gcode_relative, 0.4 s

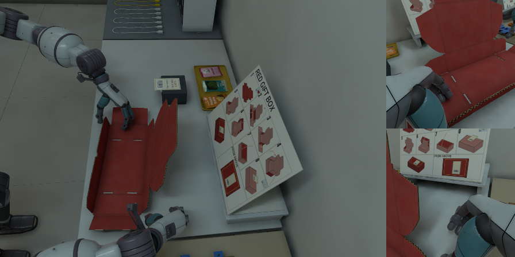R 817 -262 56, -21 55 -81, 98 16 -14, 52, tips 22 22 153, 30 94 154, 6 94 154. L 639 158 35, -23 -38 -90, -96 26 13, 76, tips 22 -9 153, 30 -106 154, 6 -106 154. Base. Camera 799 -627 953, 14 62 -77, 99 -13 8

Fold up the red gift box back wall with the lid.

T1 G91 G1 X-18.6 Y-3.3 Z-0.6 A-0.3 B0.2 C-3.0 S48.8
T1 M100 (thumb) 0.0 2.9 0.2
T1 M100 (index) 0.3 -3.4 -0.2
T1 M100 (middle) -0.1 -3.3 0.5
T2 G91 G1 X0.0 Y0.0 Z0.0 A0.0 B0.0 C0.0 S90.0
